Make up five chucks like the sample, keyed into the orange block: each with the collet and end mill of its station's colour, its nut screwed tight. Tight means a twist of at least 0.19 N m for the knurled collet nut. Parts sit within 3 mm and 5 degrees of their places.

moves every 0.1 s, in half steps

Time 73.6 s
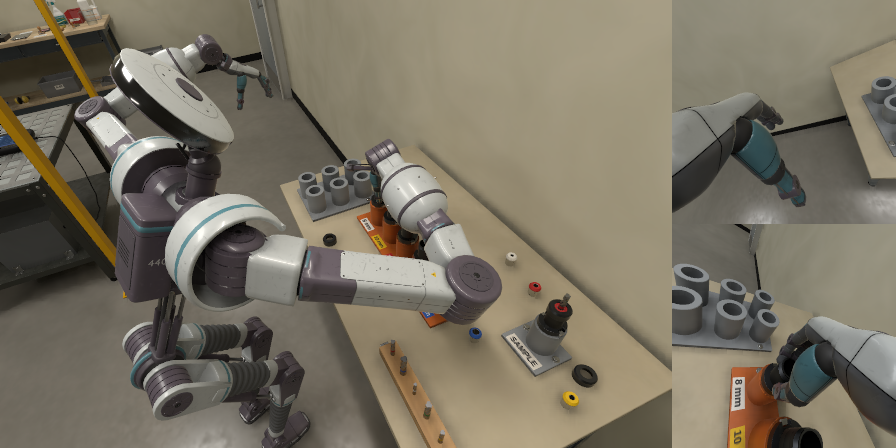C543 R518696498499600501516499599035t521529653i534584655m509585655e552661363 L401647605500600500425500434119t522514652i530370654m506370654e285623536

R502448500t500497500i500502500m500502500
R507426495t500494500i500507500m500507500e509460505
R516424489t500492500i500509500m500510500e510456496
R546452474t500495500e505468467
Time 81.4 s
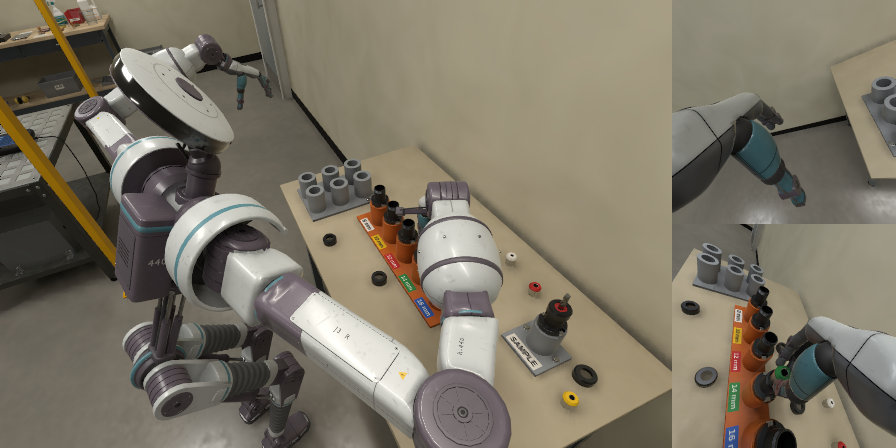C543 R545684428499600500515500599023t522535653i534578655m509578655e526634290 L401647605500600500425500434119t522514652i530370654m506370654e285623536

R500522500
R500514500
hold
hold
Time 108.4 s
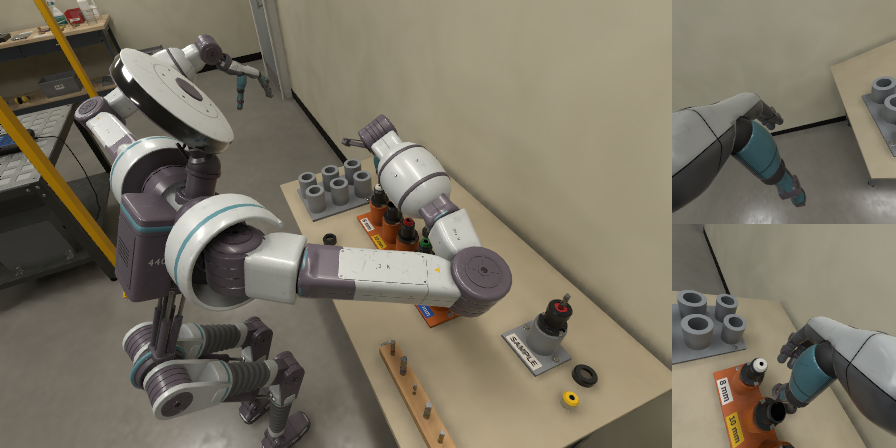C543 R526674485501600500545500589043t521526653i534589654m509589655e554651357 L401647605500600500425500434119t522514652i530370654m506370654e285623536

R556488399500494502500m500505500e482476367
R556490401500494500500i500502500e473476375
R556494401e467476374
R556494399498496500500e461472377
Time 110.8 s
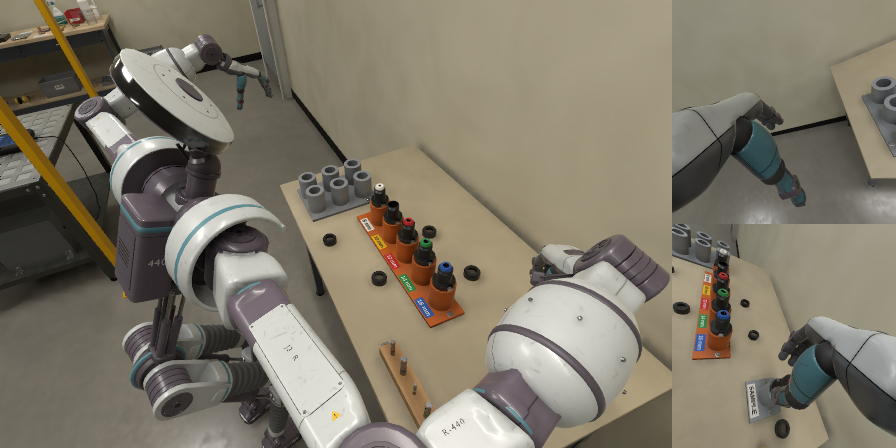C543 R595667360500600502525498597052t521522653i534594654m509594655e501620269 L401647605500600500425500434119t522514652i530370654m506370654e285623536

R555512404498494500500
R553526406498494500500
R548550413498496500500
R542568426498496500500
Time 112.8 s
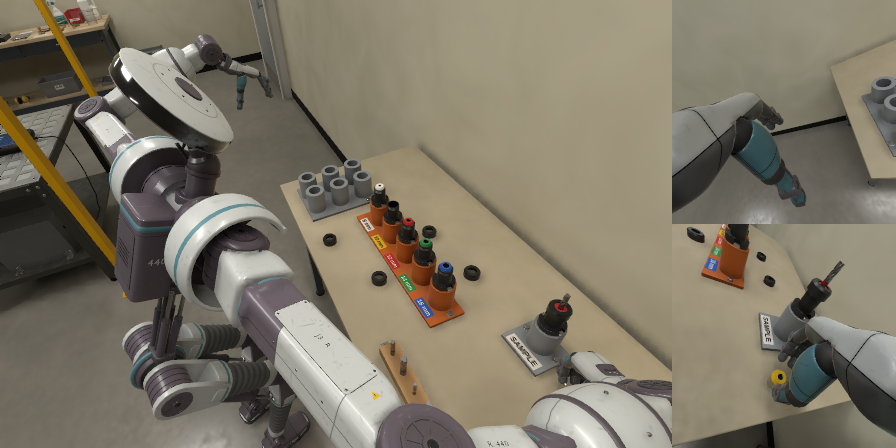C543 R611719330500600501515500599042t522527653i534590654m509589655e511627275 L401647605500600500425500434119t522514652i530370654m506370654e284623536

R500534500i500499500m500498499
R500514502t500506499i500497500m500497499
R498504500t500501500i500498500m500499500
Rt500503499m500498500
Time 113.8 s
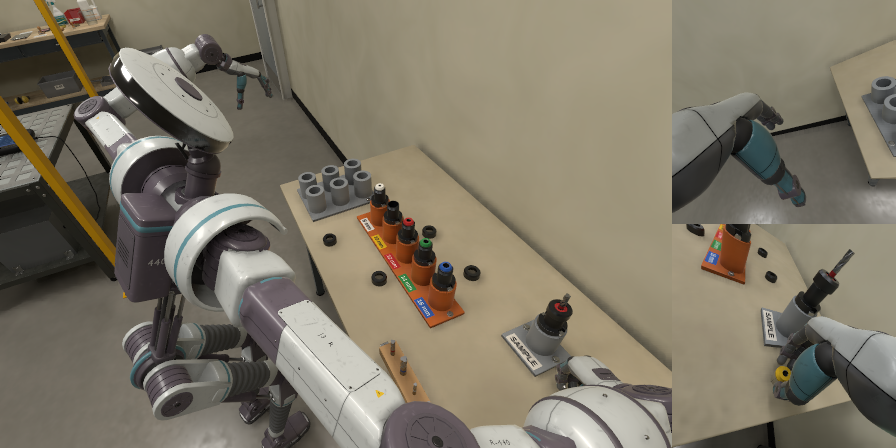C543 R611722330500600501515499599031t522532653i534583654m509583654e512628276 L401647605500600500425500434119t522514652i530370654m506370654e285623536

Rt500499500i500496500m500496500
Ri500496500m500496500
Ri500496500m500501500
Ri500496500
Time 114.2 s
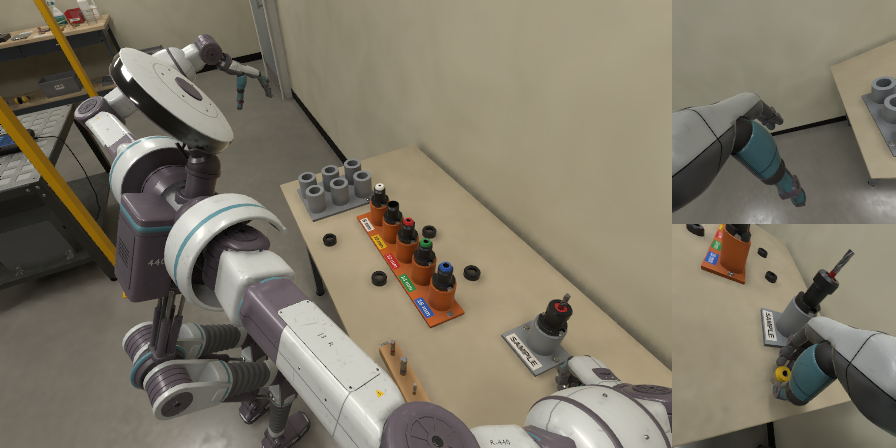C543 R611722331500600501515499599029t522531653i534579655m509581654e512628276 L401647605500600500425500434119t522514652i530370654m506370654e285623536

Ri500495500
Rt500504500i500499500m500498500
Rt500507499i499499499m500496499
hold
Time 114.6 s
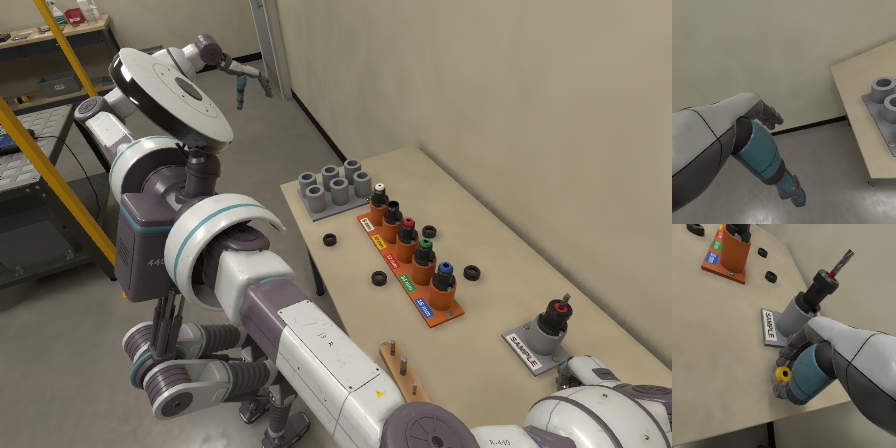C543 R611722330500600501515499599026t521533653i533578654m509580654e512628276 L401647605500600500425500434119t522514652i530370654m506370654e285623536

Rt500506499i499497499m500497500
Rt501507499i500496499m500496500
R500494500t501508498i500495499m500496499
R500476500t501509498
R500450500i499495499m500495498e486498488
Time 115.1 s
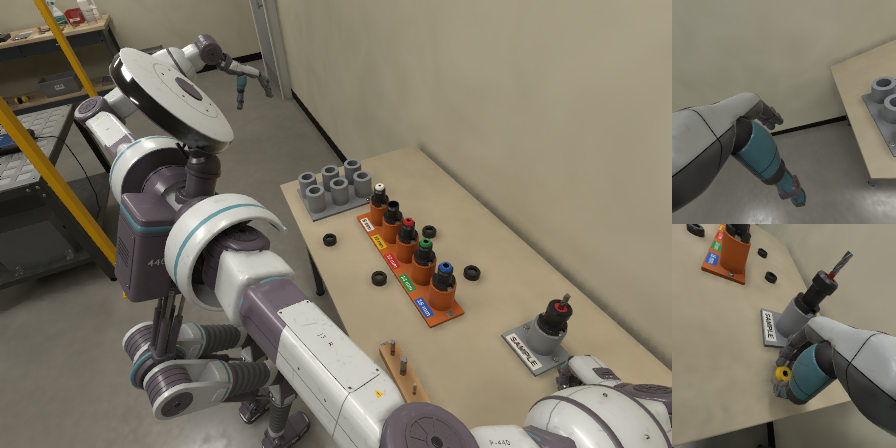C543 R611722330500600501515499599025t522533653i534577654m509579654e511627276 L401647605500600500425500434119t522514652i530370654m506370654e284623536

R500420500t501509498
R500396502
R497388507t501511498i499494498m500494498
R491388518t501512497
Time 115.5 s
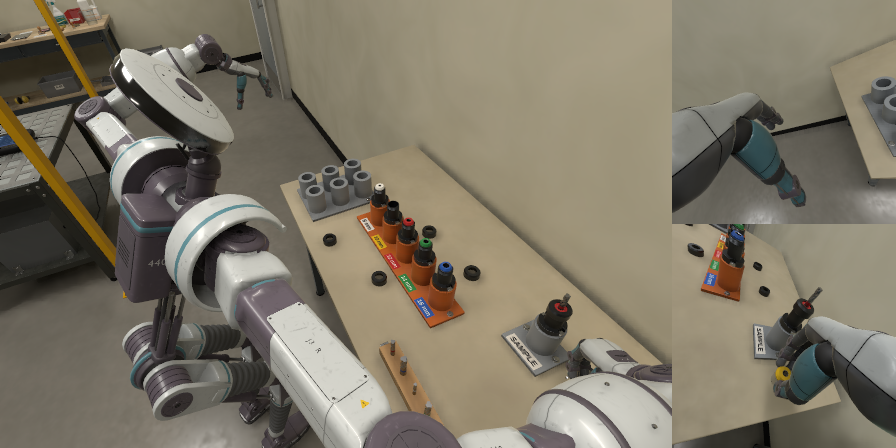C543 R611701331500600501515499599024t522533653i534577654m509579654e507625273 L401647605500600500425500434119t522514652i530370654m506370654e285623536

R483394529t501513497i499493498m500494498
R475402545i499494498
R464418563
R456434576
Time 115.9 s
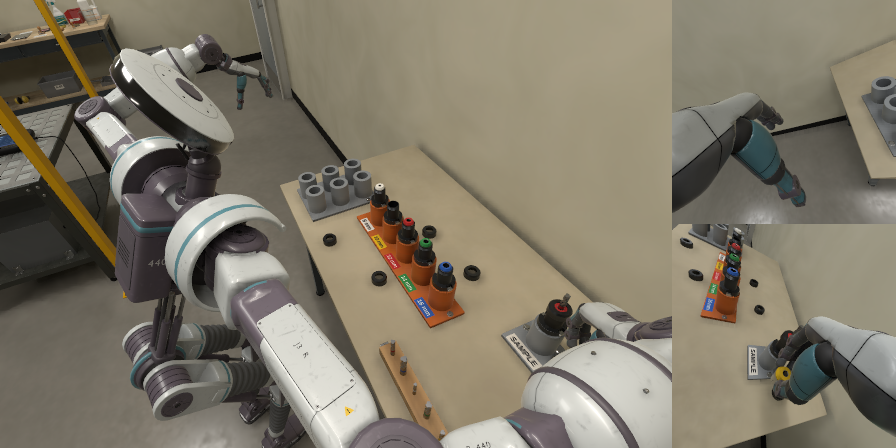C543 R606681340500600500515500599024t522534653i534577654m509579654e503622270 L401647605500600500425500433119t522514652i530370654m506370654e285623536

R450454588
R447470594e495502497
R443486597e500502500
R444492599e505502503
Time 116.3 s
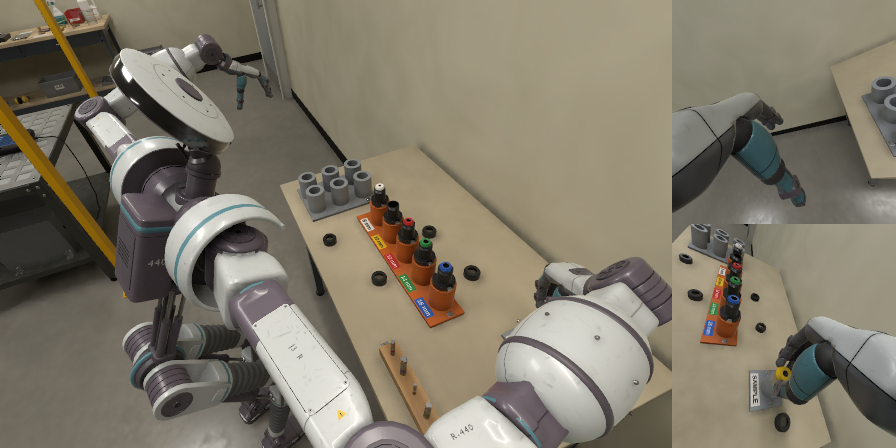C543 R595674359500600500515500599024t522534653i534577654m509579654e502621270 L401647605500600500425500433119t522514652i530370654m506370654e285623536

R443496597e509502507
R444494599e516508510
R444498599
R444496599
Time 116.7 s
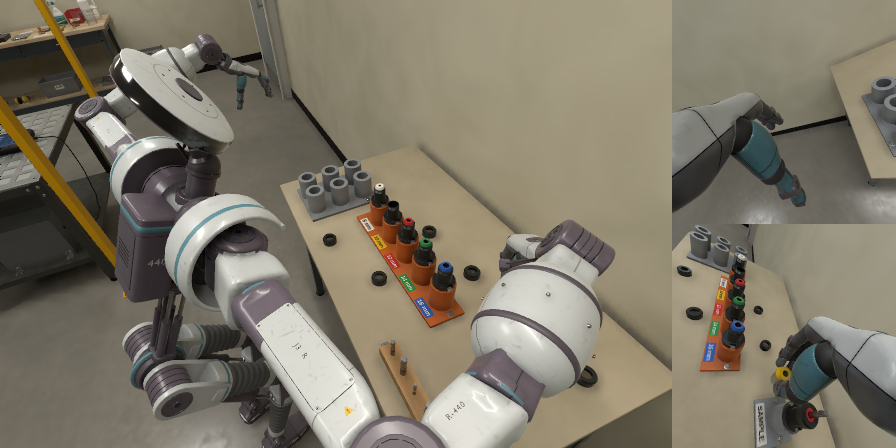C543 R583673380500600500515500599024t522534653i534577654m509579654e506622272 L401647605500600500425500433119t522514652i530370654m506370654e285623536

R441500597
R443496597
R444496599
R443496597
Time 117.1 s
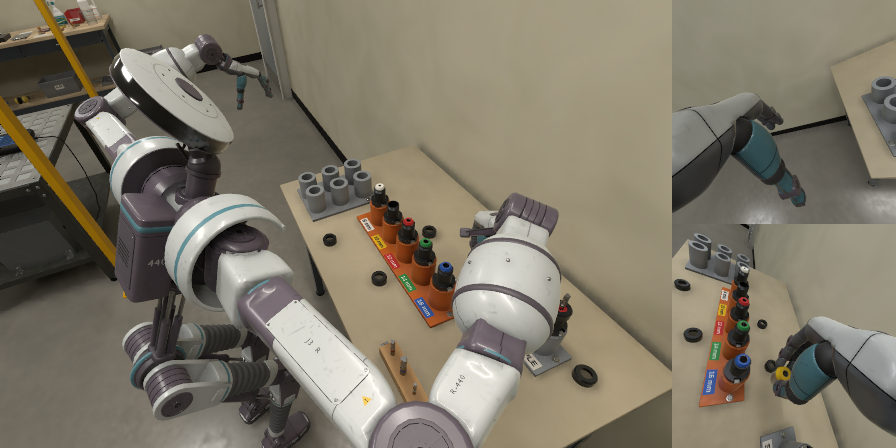C543 R571673400500600500515500599024t522534653i534577654m509579654e513625277 L401647605500600500425500434119t522514652i530370654m506370654e285623536

R441496597m499493497
R444496599
R444496599
R442496599
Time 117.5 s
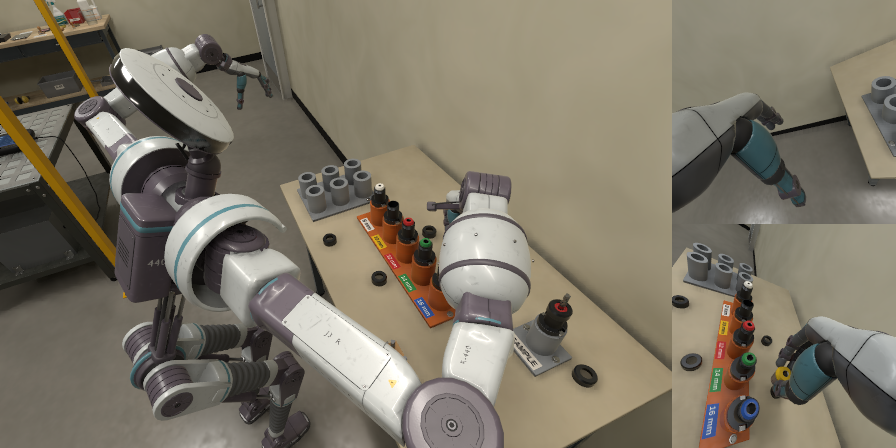C543 R559672421500600500515500599024t522534653i534577654m508578654e524632288 L401647605500600500425500433119t522514652i530370654m506370654e285623536

R441496597e556532566
R442494599e557528574
R444494599e559526585
R444498599
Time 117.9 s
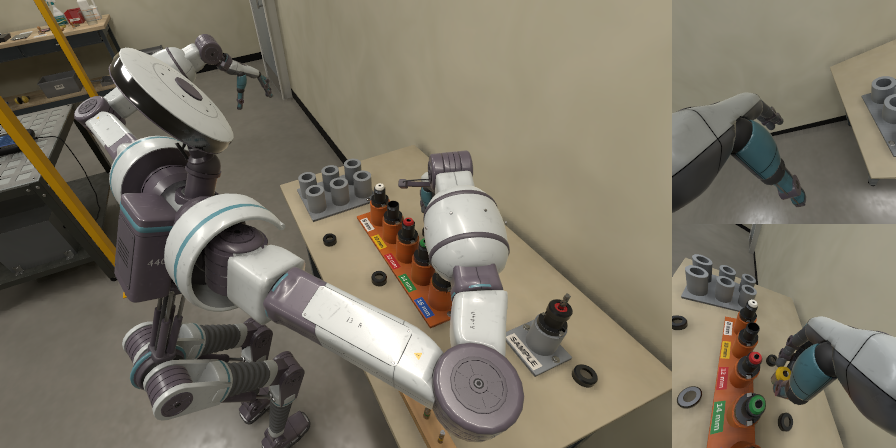C543 R547671441500600500515500599024t522534653i534577654m508578654e536638304 L401647605500600500425500433119t522514652i530370654m506370654e285623536

R443498597
R441498597
R441504597
R445512594502500500500e536524604
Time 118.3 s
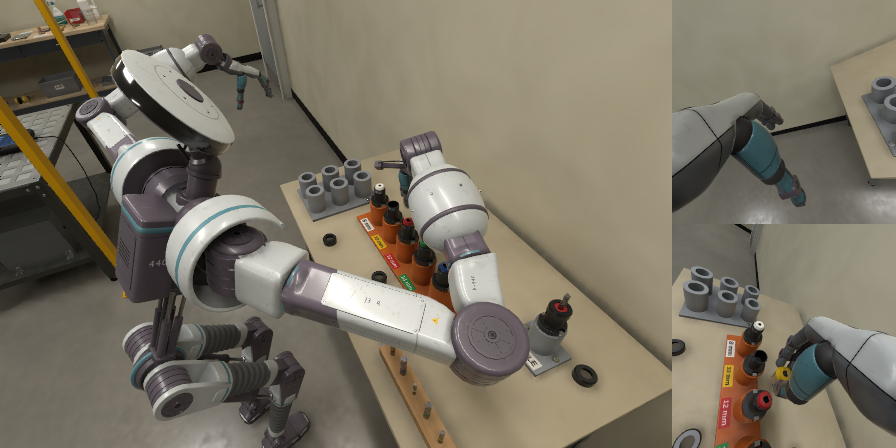C543 R535672462500600500515500599024t522534653i534577654m508578654e547644326 L401647605500600500425500434119t522514652i530370654m506370654e285624537

R454524579e524522585
R465534559e515520562
R481530530
R493512509
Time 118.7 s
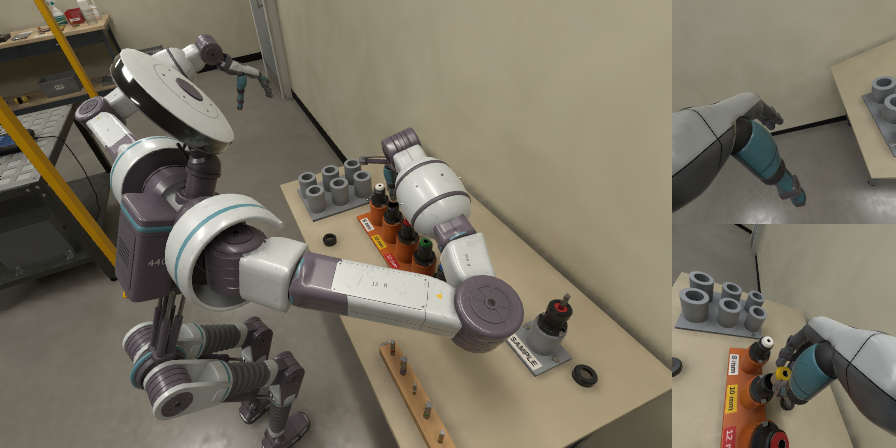C543 R527678475500600500515500599024t522534653i534577654m508578654e551648340 L401647606500600500425500433119t522514652i530370654m506370654e285623536

R500502498
hold
hold
hold
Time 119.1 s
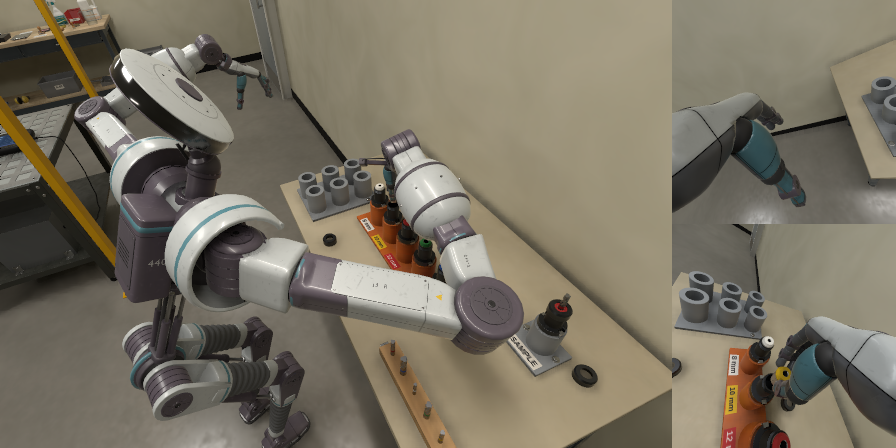C543 R527678475500600501515499599024t522534653i534577654m508578654e551649339 L401647605500600500425500434119t522514652i530370654m506370654e285623536

R500514498
R499530496
R499536496
R500530500
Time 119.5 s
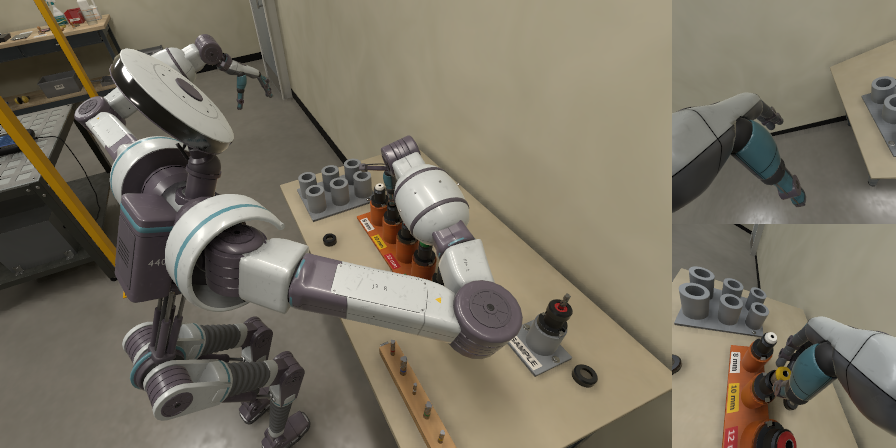C543 R527683474500600501515499599024t522534653i534577654m508578654e550651338 L401647605500600500425500434119t522514652i530370654m506370654e285623536

R500526500
R498522500
R500512500t500513497i499495499
hold
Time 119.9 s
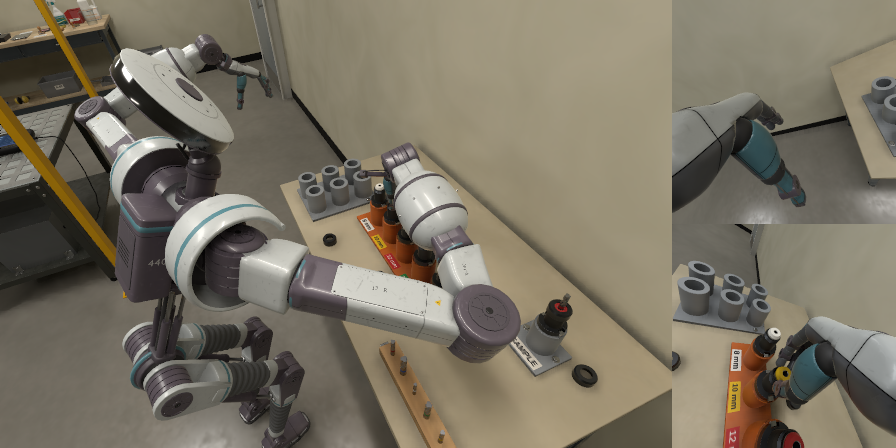C543 R527687475500600501515499599023t522533653i534577654m508578653e550652338 L401647605500600500425500434119t522514652i530370654m506370654e285623536

hold
hold
Rt500510498i499496499m500495499
R500502500t500503500i500499500m500498500
R500500500t500499500i500501500m500501500
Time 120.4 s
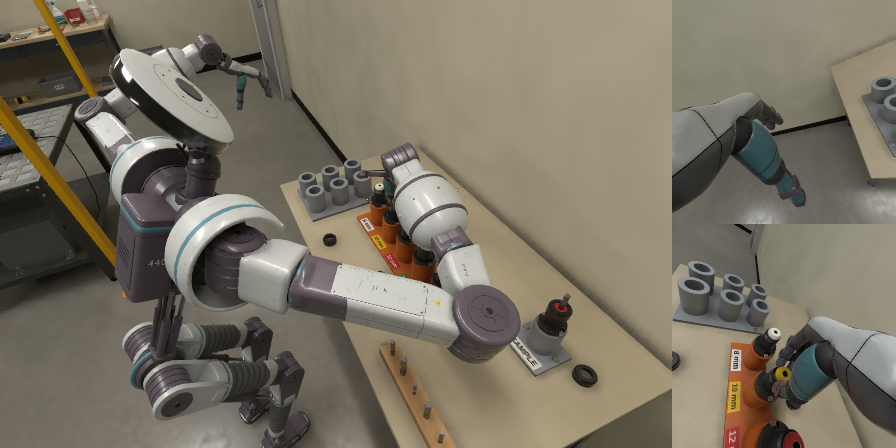C543 R527687475500600501515499599025t522532654i534577655m508578654e550652338 L401647605500600500425500434119t522514652i530370654m506370654e285623536

R500496500
R500478500i500501500m500501500
R500454500t500499500i500502500m500502500
R500430500t500496500i500508500m500506501e508468511
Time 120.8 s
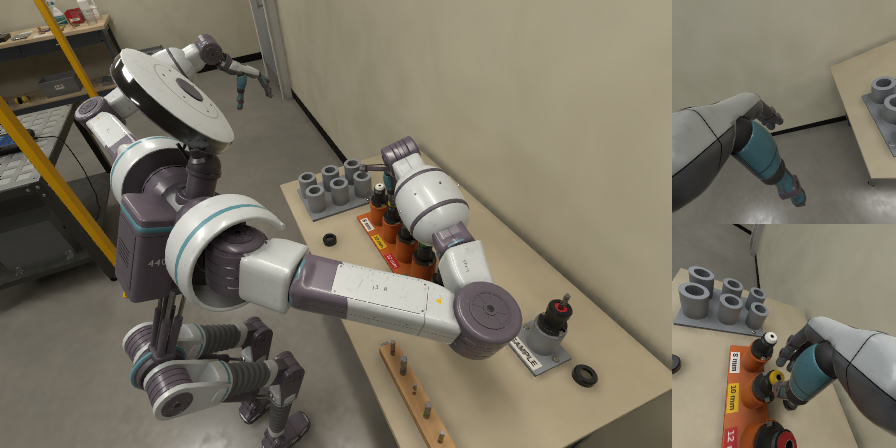C543 R527681474500600501515499599028t522531653i534579655m508580654e550651338 L401647605500600500425500434119t522514652i530370654m506370654e285623536

R500418500t500492500i500511500m500510501e509462517
R500426502t500490500i500513500m500512501
R500446500i500509500m501509500
R502472500t500497500
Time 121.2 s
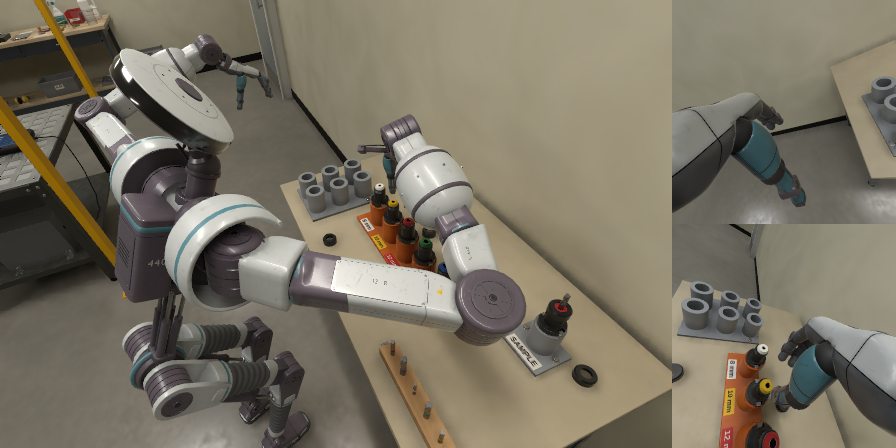C543 R527667475500600501515499599051t522522653i534593655m509593655e552645341 L401647605500600500425500434119t522514652i530370654m506370654e285623536

Ri500502500
Rm500501500
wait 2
Rt500496501i499506502m499495498
Rt500486502i496517502m498476485
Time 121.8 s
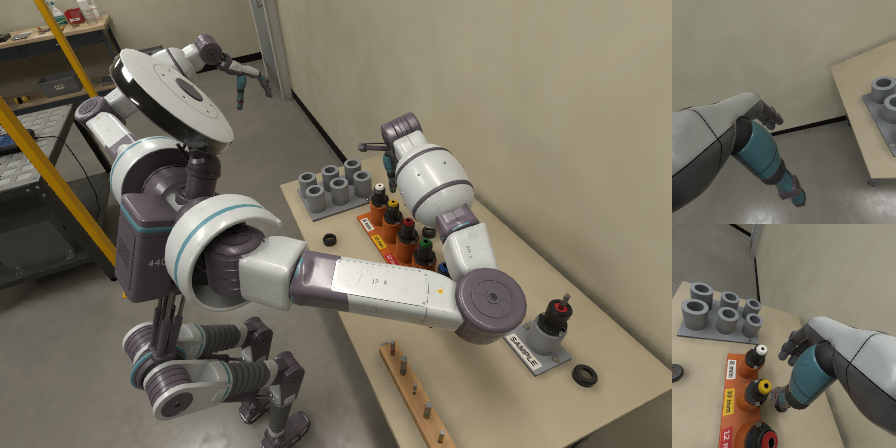C543 R527667475500600501515499599053t522521654i534596655m509593654e552644341 L401647605500600500425500434119t522514652i530370654m506370654e285623536

Rt500477501i494526500m498467465
Rt500474499i490526497m500469448
Rt500478497
Ri495508497
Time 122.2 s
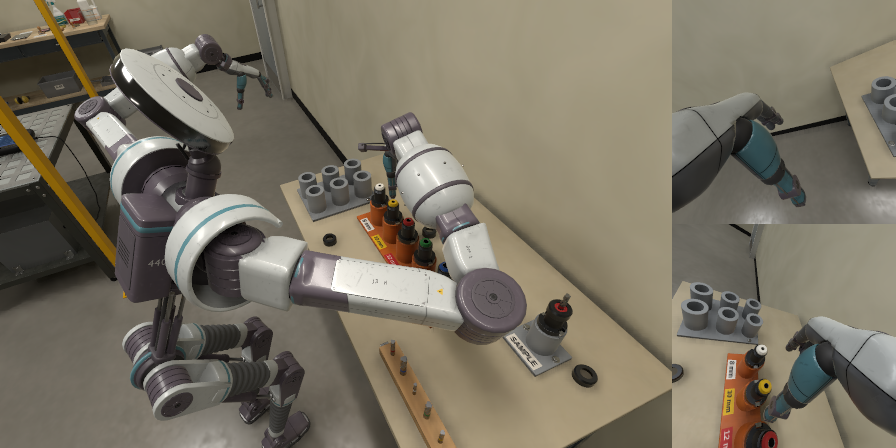C543 R528667475500600501515499599079t521491653i524627654m508555602e552644341 L401647605500600500425500434119t522514652i530370654m506370654e285623536

Rm501499492
Rm501500494
hold
R499500496500498500500t500506501i499498500
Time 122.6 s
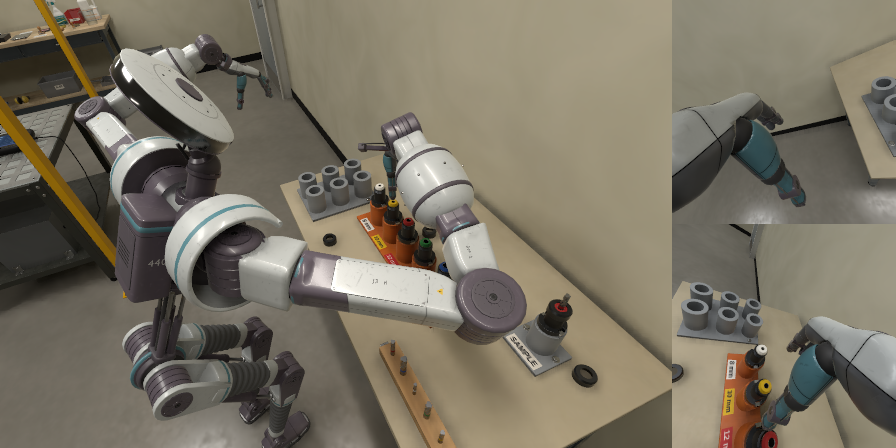C543 R527667475500600501515499599082t522486652i522624654m509554593e552644341 L401647605500600500425500434119t522514652i530370654m506370654e285623536

R498506476500490500500t500509501i499495500
R497512448500480500500t500512501i500493500
R498516417500468500500t500511501i500494499
R499518397500462500500t500511500
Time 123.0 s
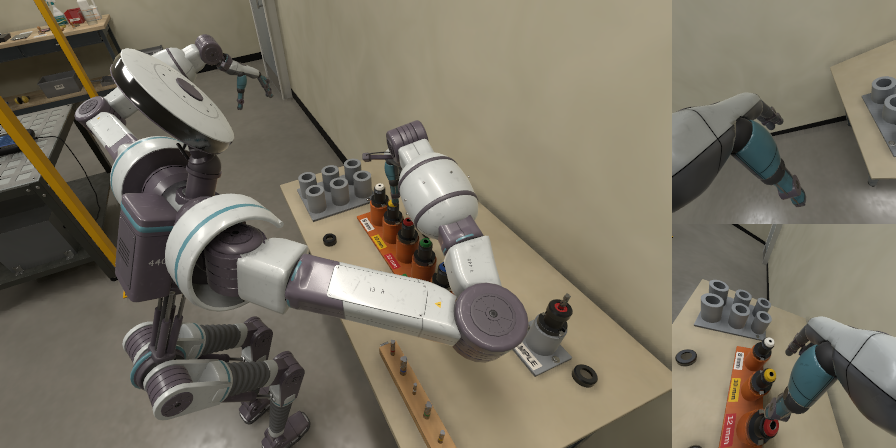C543 R527669465501600501501499600064t522499653i522614656m509554593e549644330 L401647606500600500425500434119t522514652i530370654m506370654e285623536

R498522391498458502500t500511500i500495499
R496524391498458502500t500511500i500493500
R498522393498458502500t500511500i500490500
R498522391498458500500t500511500i500490500
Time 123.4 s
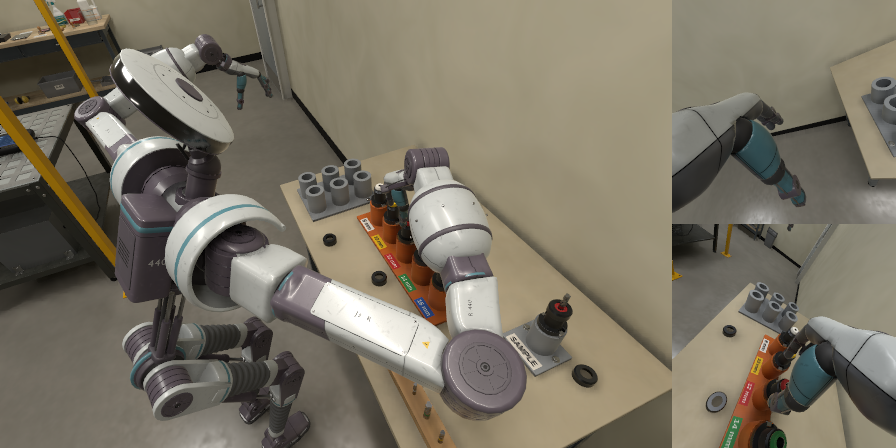C543 R526673442501600501472499596046t522513653i522605655m509554593e538641307 L401647605500600500425500434119t522514652i530370654m506370654e285623536

R498522391498456502500t500510500i500490500
R496522389498456502500t500509500i500490500
R498524391498458502500t500509500i501490500
R498524391496458501500t500509500i500494500
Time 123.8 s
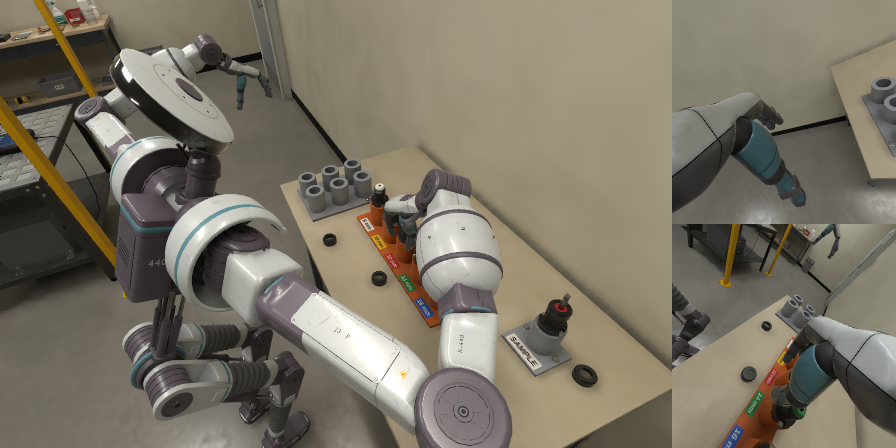C543 R526678419501600502444499583028t522525653i522592655m509554593e525633289 L401647605500600500425500434119t522514652i530370654m506370654e285623536

R498522391496458501500t500502500i501494500
R496522389496456503500t500502500i500495500
R496524389496456503500i500496499e452470457
R498524391498458500500t500507499i500493499m500500498
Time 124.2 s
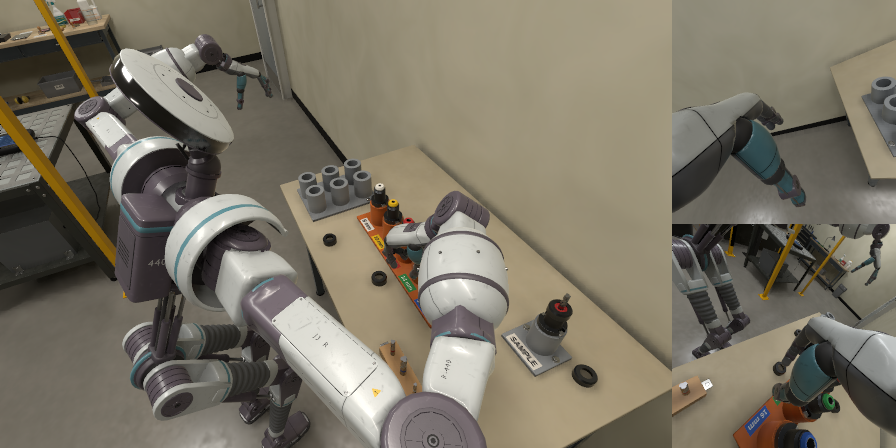C543 R525683397500600501422500562021t522529653i522586655m509554593e513625278 L401647605500600500425500434119t522514652i530370654m506370654e284623536

R500522391498458500500t500502500i500499500m499500500
R497522389496456501500t500502500i500498500
R496522391496456501500t500498500i500503500
R496522391496458501500i500502500
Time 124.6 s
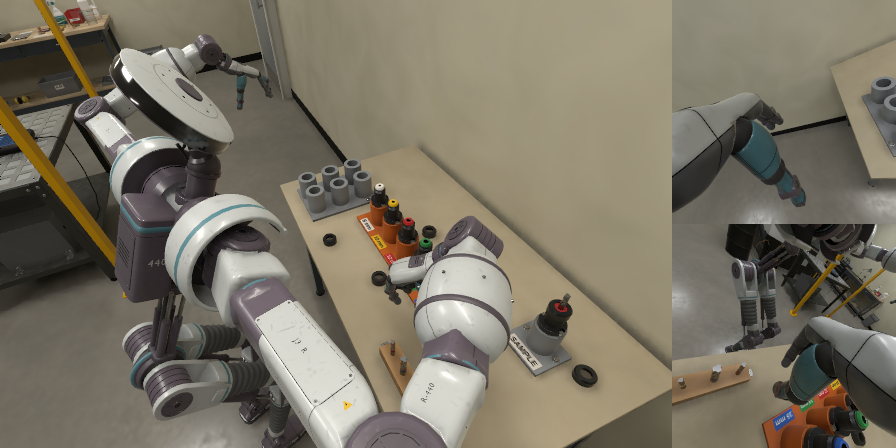C543 R524688374501600502407500536016t522532653i523583655m508554592e502618270 L401647605500600500425500434119t522514652i530370654m506370654e285623536

R498524391496458501500e458480477
R498528391496456501500e458480477
R498532393496456501500
R497536397496456501500
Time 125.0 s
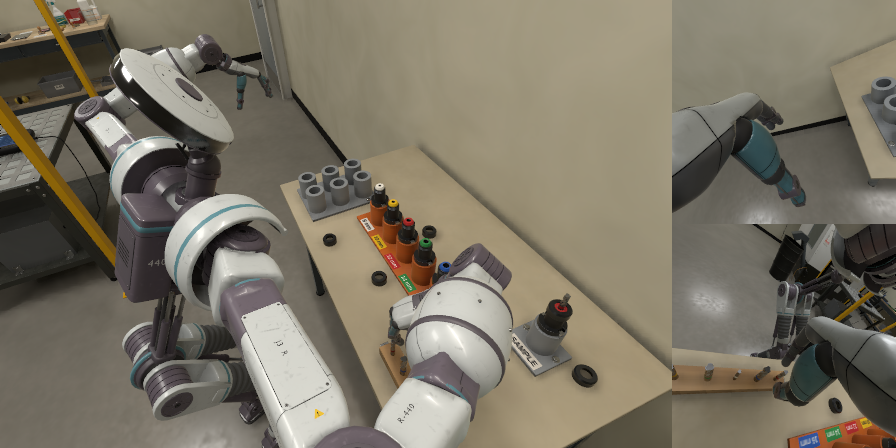C543 R524693351500600502400500506019t521531653i523585655m508554593e492612265 L401647605500600500425500434119t522514652i530370654m506370654e285623536

R498542415496460501500
R499546435496466499500
R500536465498478498500
R500520488498490500500
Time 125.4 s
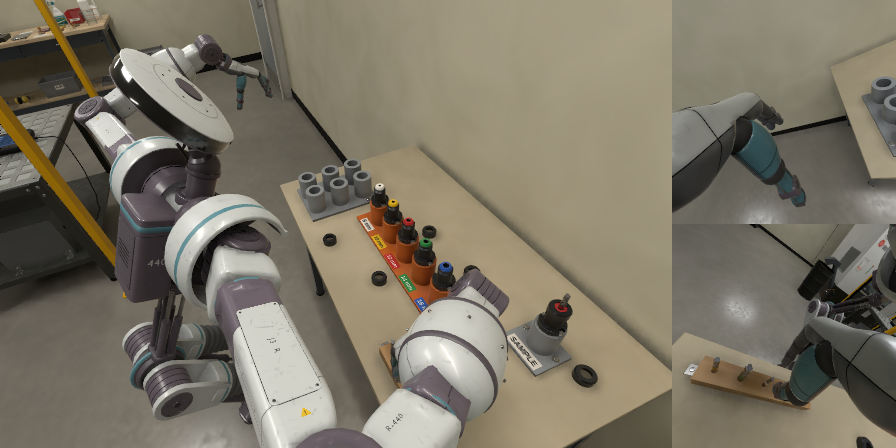C543 R523702338500600502402500482019t522531653i523585655m508554593e489609264 L401647605500600500425500434119t522514652i530370654m506370654e285623536

R500508498498496500500
R500502500
hold
hold
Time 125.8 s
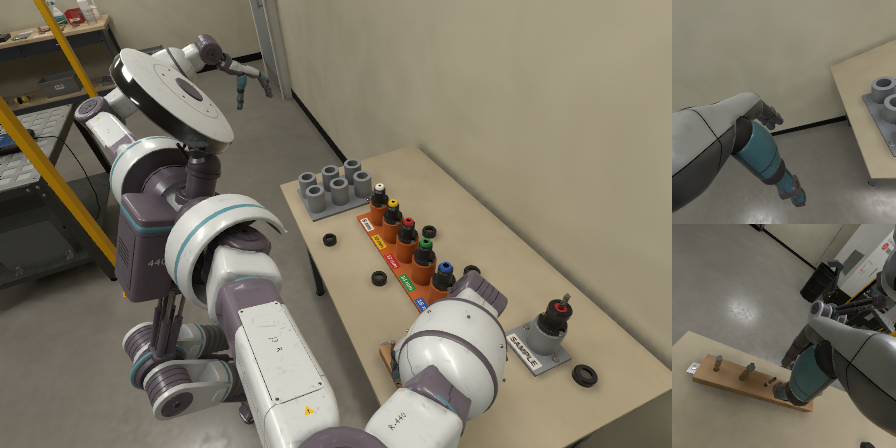C543 R523703337500600501402500480019t522531653i523585655m508554593e489609264 L401647605500600500425500434119t522514652i530370654m506370654e285623536

R502522498t500501500i500499500
R502544498498500498500t500504500i500496500
R502554498
R500550500t500504500i500496500e517514507
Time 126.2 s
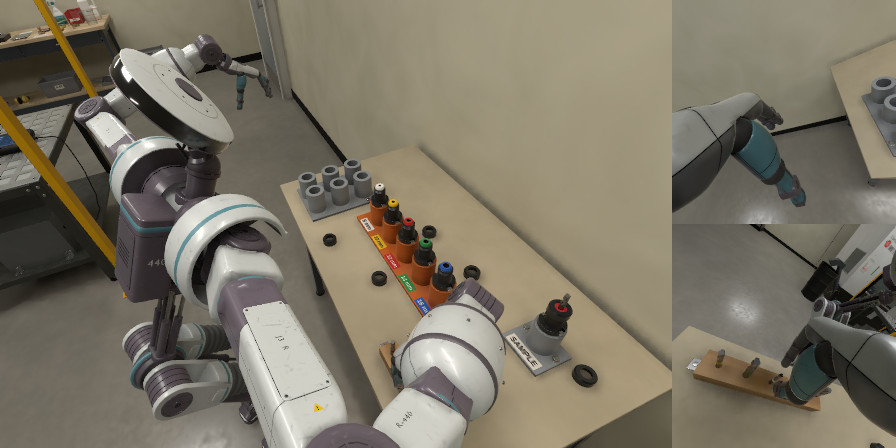C543 R524710337500600500402500480014t522533653i523582655m508554593e492610265 L401647605500600500425500434119t522514652i530370654m506370654e285623536

R500532500t499503500i500496500e511512504
R500514500t499503500e502506500
Rt500499500i500499500
R498500500t501504499i501495499m500500499
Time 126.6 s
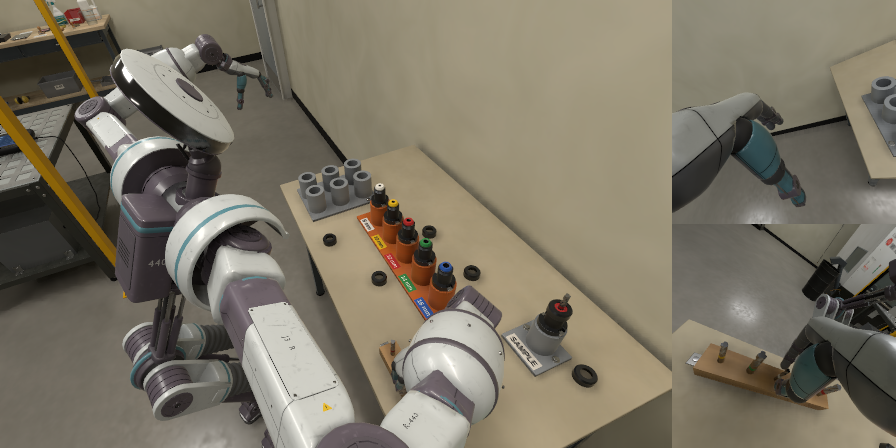C543 R524714337501600500402500481010t521536653i523579655m508554593e493612266 L401647605500600500425500434119t522514652i530370654m506370654e285623536

Rt500502500i500499500m500501500
Rt500503499i500497499
Rt500498501i500501501m500500501
Rt500501501i500497501
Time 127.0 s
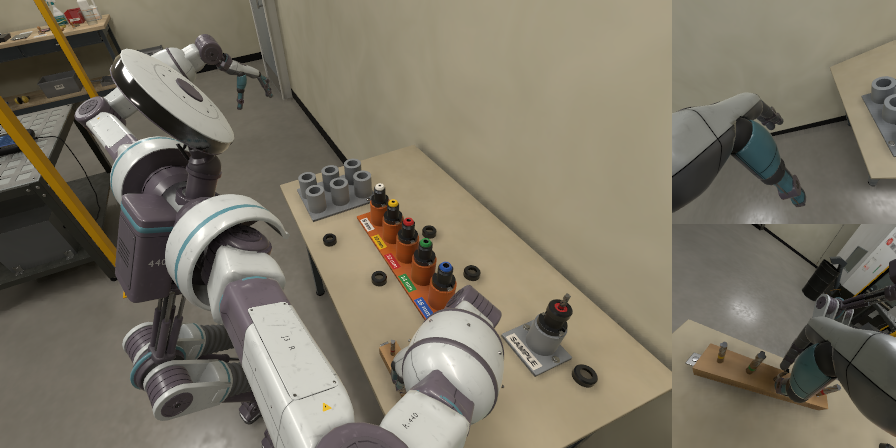C543 R524714337501600500402501480007t521538653i524577655m508554593e493612266 L401647605500600500425500434119t522514652i530370654m506370654e285623536

Rt500502501
Rt500505500i501494500
Rt500506500i501493500
Rt500505500i501494500
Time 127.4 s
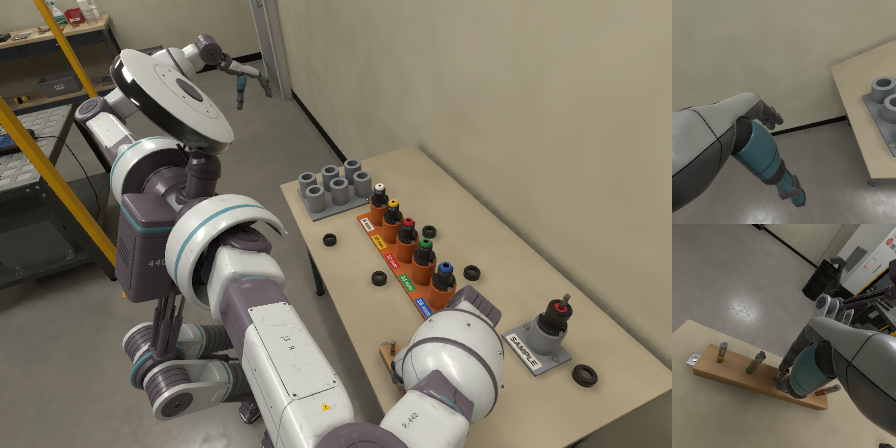C543 R524714337501600500402501480000t522543653i524570656m508554593e493612266 L401647605500600500425500434119t522514652i530370654m506370654e285623536

Rt500505500i501494500
Rt500502499i500496499
Rt500505498i501493497m500500498
Rt501509497i502490496m501499496
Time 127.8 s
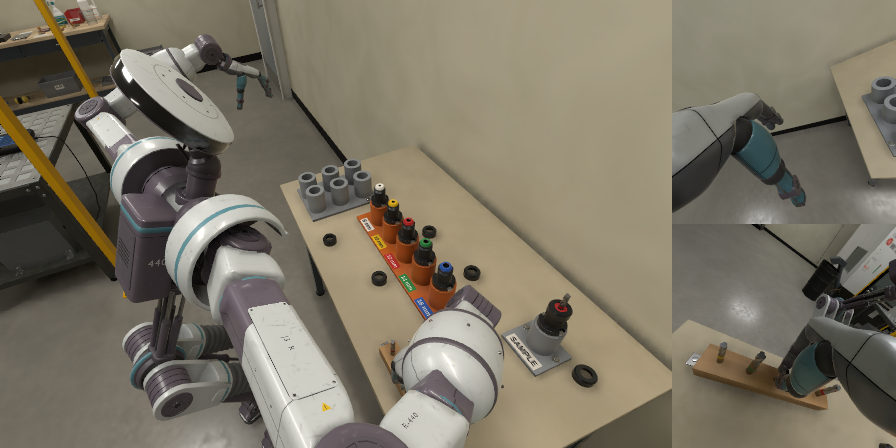C543 R523714337501600500402501480000t521544653i525568655m508554592e493612266 L401647605500600500425500434119t522514652i530370654m506370654e285623536

Rt501510497
Rm500500496
R500496500i501491497m500500496
R500478500m500500496
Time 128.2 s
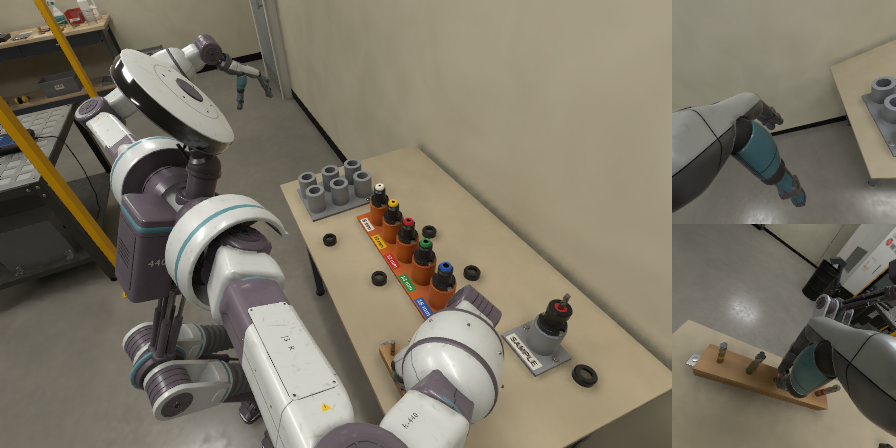C543 R523714337500600500402500480000t521544653i525567655m509554586e493612266 L401647605500600500425500434119t522514652i530370654m506370654e285623536

R500458500m500500496
R500446500500502500500
R500438502500506500500t502509497m500500496
R501422516500514500500e480494491
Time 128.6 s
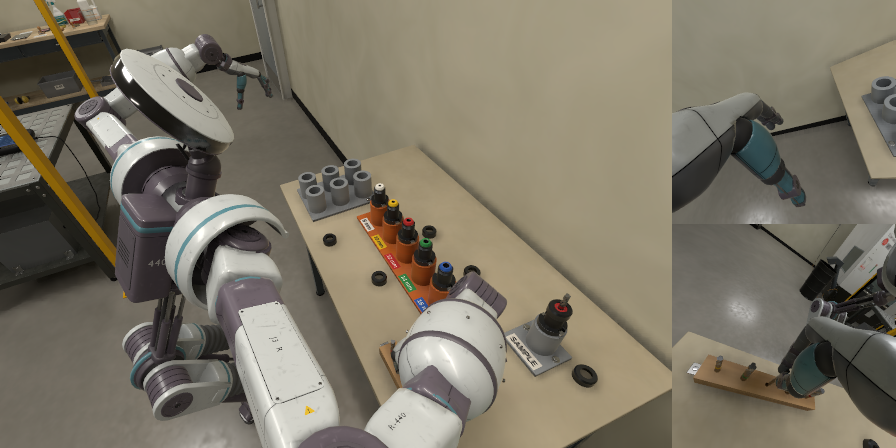C543 R523702337501600500401501483000t521545653i525568655m509554582e489609264 L401647605500600500425500434119t522514652i530370654m506370654e285623536

R499408533500522502500m500501497e484500490
R499406553500528502500e502508500
R498416571500530502500
R499432589500530502500m500501499
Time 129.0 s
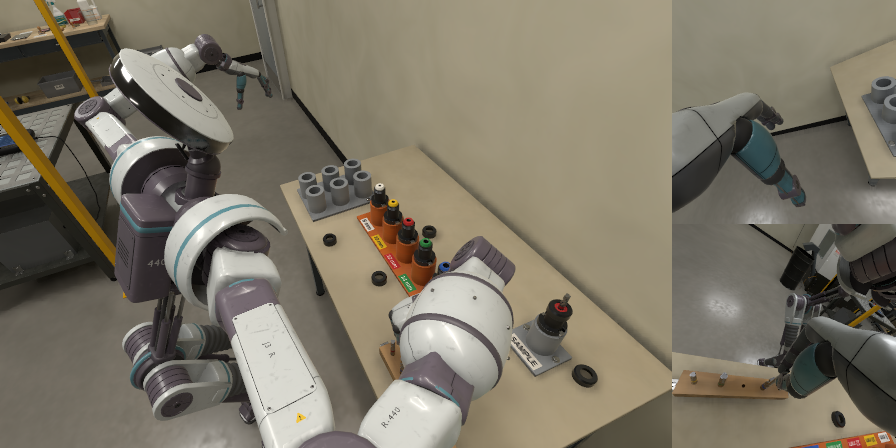C543 R523683349501600499400501503000t521545653i525568655m509555580e489610264 L401647605500600500425500433119t522514652i530370654m506370654e285623536

R499446602500530502500
R498460610502530502500
R497468612502530502500
R495474614502530502500
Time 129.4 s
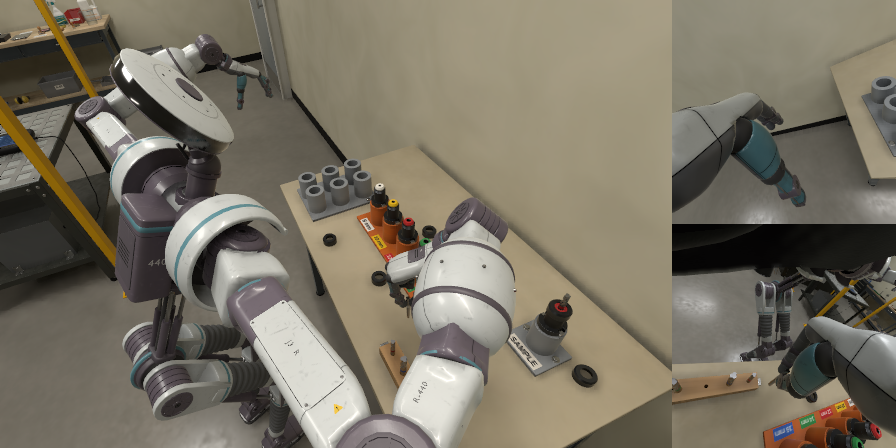C543 R523674372500600499403500524000t521545653i525568655m509556579e502617270 L401647605500600500425500434119t522514652i530370654m506370654e285623536

R495476616502528502500
R497476616504528501500
R497476616504530501500
R495476616504530501500
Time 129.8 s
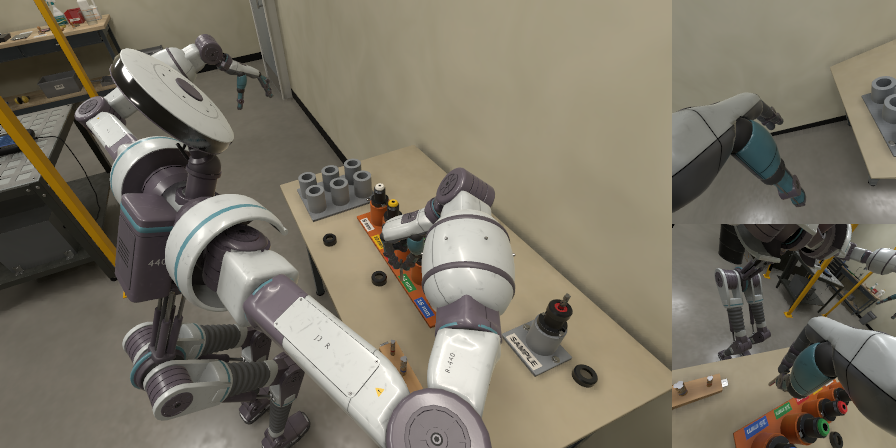C543 R522669395499600499410500543000t521545653i525568655m509556579e517627281 L401647605500600500425500434119t522514652i530370654m506370654e285623536

R495476616504528501500
R497476616502528502500
R497476616502530502500t503509498e565540582
R495476616504530501500e559530585
